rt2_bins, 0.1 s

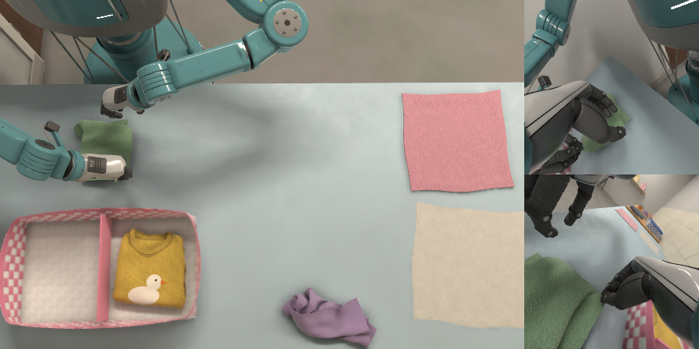R 521 83 832, -1 2 -100, 0 100 2, 0, tips 16 38 125, 20 45 124, 6 49 126. L 375 107 863, 0 -1 -100, 0 100 -1, 31, tips 15 -24 125, 21 -70 125, 4 -70 125. Base. Camera 818 418 2042, -23 0 -97, 1 100 0

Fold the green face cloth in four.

0 134 131 131 128 128 128 255 128 128 128 128 128 128 128 128 128 128 128 128 128 128 128 171 128 128 128 128 128 128 128 128 128 128 128 128
